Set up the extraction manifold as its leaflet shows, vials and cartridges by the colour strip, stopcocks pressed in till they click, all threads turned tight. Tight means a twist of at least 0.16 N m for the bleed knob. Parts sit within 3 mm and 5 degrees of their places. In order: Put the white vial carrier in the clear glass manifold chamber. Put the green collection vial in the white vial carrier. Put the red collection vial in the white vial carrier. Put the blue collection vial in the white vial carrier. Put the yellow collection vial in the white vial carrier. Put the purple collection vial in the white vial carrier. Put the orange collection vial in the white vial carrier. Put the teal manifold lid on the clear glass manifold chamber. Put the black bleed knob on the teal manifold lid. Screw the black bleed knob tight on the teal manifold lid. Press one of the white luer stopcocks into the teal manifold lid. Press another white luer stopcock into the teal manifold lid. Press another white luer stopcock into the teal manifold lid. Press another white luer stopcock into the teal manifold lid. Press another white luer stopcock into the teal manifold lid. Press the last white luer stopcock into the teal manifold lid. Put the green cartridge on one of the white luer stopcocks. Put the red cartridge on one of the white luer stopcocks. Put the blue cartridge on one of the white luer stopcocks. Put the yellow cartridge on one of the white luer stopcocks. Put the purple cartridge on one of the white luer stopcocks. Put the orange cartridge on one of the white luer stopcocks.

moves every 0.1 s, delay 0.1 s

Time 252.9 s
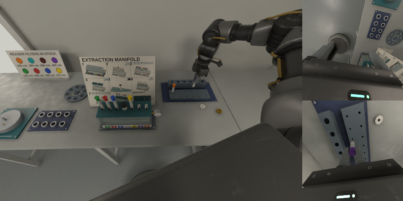C552 R570625386500600500502500400019e604537340 L368564280500600500504500600110e362493218 E479552

R467461479e489468498
R458475473e486476501
R452484470e482483504
R450487469e477481505
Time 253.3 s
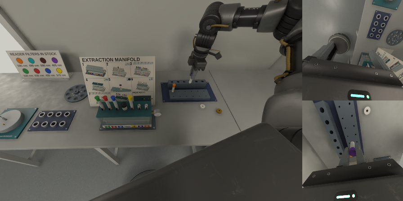C552 R557611378500600500502500400019e602526339 L368564280500600500504500600110e362493218 E479552

R450489469e472481506
R450489468e470485507
R450489468e468487507
R450489468
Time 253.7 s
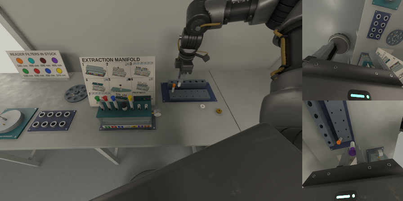C552 R537607366500600501502501400019e592520341 L368564280500600500504500600110e362493218 E479552

R450488469
R449488468
R450489468
R450489468e454487501
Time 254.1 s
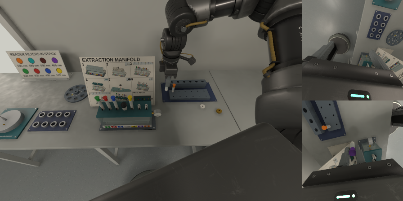C552 R518602354500600500502500400019e577515344 L368564280500600500504500600110e362493218 E479552

R450488469e452486498
R450488469e452488496
R451492468e451492495
R453496470
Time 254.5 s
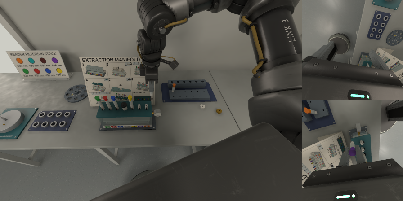C552 R498598341500600500502500400019e559510344 L368564280500600500504500600110e362493218 E479552

R465504477
R478511486
R491511494
hold
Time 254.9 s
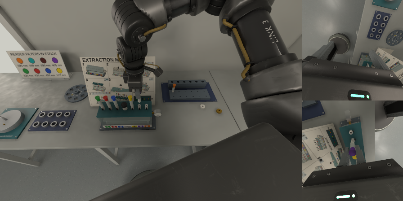C552 R485600333500600500502500400019e544510342 L368564280500600500504500600110e363493218 E479552

R501501501500500500500
hold
hold
R499505500
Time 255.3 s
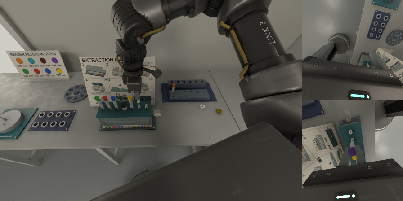C552 R485601333500600500502500400019e542511343 L368564280500600500504500600110e362493218 E479552

R499511500
R500514500499500500500
R500513500
R500512500
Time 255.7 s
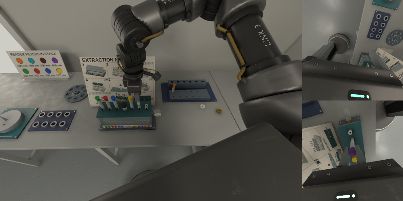C552 R485605333500600499502499400019e542514343 L368564280500600500504500600110e362493218 E479552

R500510500
hold
hold
hold
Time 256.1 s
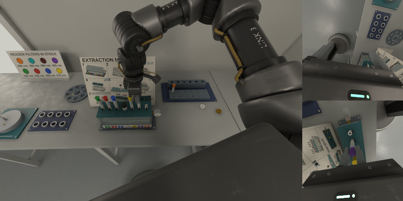C552 R485607334500600500502500400019e541516345 L368564280500600500504500600110e362493219 E479552

hold
R501503500500500500511
hold
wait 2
R500501501
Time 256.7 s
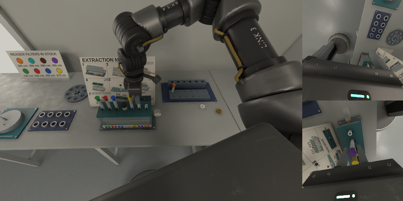C552 R485608333500600500502500400030e541516345 L368564280500600500504500600110e362493218 E479552

R500500500
R500497500
R500491499
R500483500
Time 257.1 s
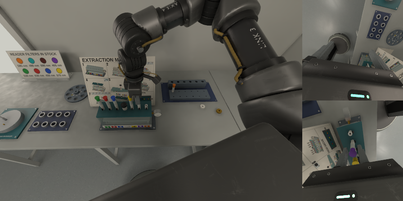C552 R485608333500600499502499400030e541516345 L368564280500600500504500600110e362493218 E479552

R500473500
R507471507500500500503e512479492
R519477518e523481494
R531491530e531485496
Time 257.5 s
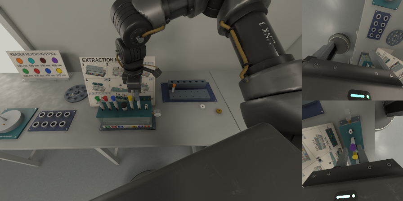C552 R485599334500600500502500400030e544510342 L368564280500600500504500600110e362493218 E479552

R537507537e534497502
R540520540e533509507
R540525540
R539525540
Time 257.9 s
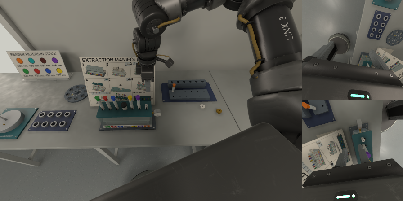C552 R498600347500600499502499400033e556509343 L368564280500600500504500600110e362493218 E479552

R539524539
R540524539
R540523539
R539524539
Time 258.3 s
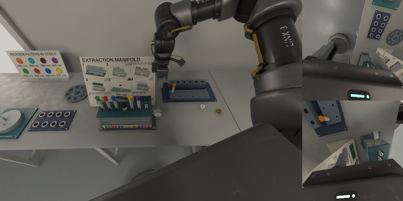C552 R514610363500600499502499400033e569517346 L368564280500600500504500600110e362493218 E479552

R539524540
R538526538
R537529537e516530505
R529531529e514533505
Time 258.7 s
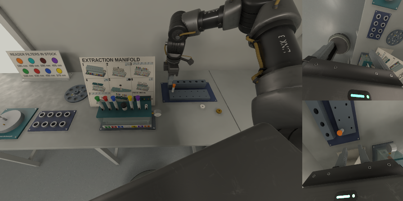C552 R530619378500600499502499400033e577525347 L368564280500600500504500600110e362493218 E479552

R519529518
R508521508
R501510502
R499502500
